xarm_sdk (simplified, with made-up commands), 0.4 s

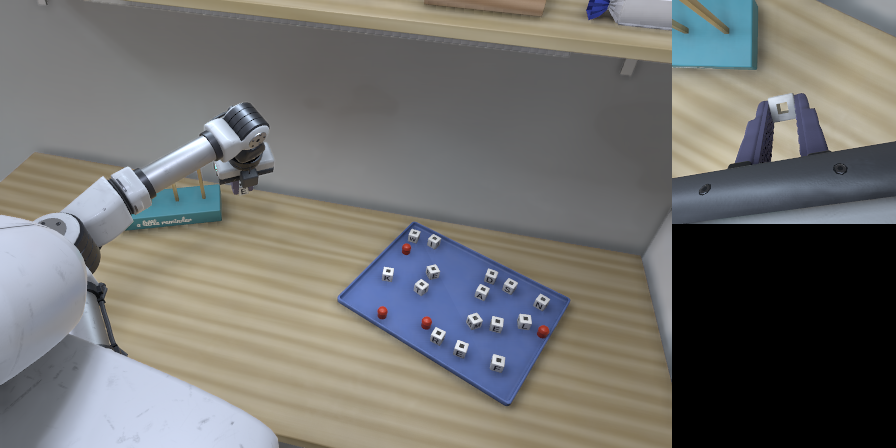R 857 213 142, 29 29 -91, 71 -70 0, 21. Base. Camera 91 -289 867, 69 26 -68, 36 -93 2
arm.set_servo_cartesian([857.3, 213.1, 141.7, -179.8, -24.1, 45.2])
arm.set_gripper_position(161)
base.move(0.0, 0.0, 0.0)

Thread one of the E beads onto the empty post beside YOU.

arm.set_servo_cartesian([843.5, 315.8, 161.9, -179.7, -24.1, 38.7])
arm.set_gripper_position(0)
